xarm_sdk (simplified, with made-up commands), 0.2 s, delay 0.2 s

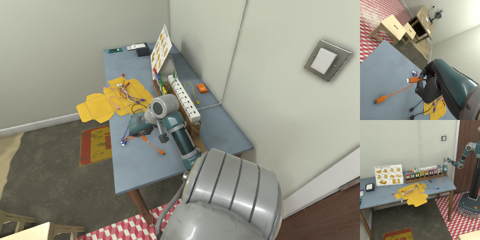R 415 -392 962, 19 -26 -95, 80 59 0, 0, tips 18 40 105, 20 51 107, 7 45 62, -10 43 55, -22 42 50. Base. Head -64 47. Camera 86 -76 1514, 29 -61 -73, -90 -43 0
arm.set_servo_cartesian([415.5, -391.7, 962.5, -180.0, 18.8, 126.4])
arm.set_gripper_position(0)
arm.move_thumb(17.9, 39.6, 105.5)
arm.move_index(19.5, 50.7, 106.5)
arm.move_middle(6.7, 44.7, 62.3)
arm.move_ring(-9.7, 43.1, 55.5)
arm.move_little(-21.8, 41.8, 50.4)
base.move(0.0, 0.0, 0.0)
head.move(-64.3, 47.0)

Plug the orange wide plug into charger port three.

arm.set_servo_cartesian([419.6, -397.4, 1079.1, -180.3, 35.7, 126.5])
arm.move_thumb(20.9, 60.2, 91.9)
arm.move_index(23.5, 32.7, 93.0)
arm.move_middle(6.7, 44.2, 62.7)
arm.move_ring(-9.8, 42.8, 55.5)
arm.move_little(-21.3, 41.2, 50.5)
base.move(0.0, 0.1, 0.0)
